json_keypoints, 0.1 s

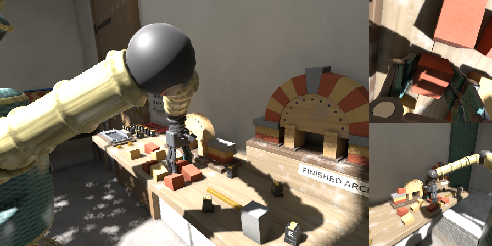R 649 -114 872, 0 0 -100, -99 -13 0, 61. Camera 297 -892 1246, 43 87 -23, 89 -46 -7
{"arm": {"points": [648.1, -114.5, 992.1, 688.6, -109.0, 872.3, 608.5, -119.6, 872.0]}}

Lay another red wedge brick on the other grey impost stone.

{"arm": {"points": [648.4, -115.0, 991.6, 676.6, -111.2, 871.8, 621.4, -118.5, 871.5]}}
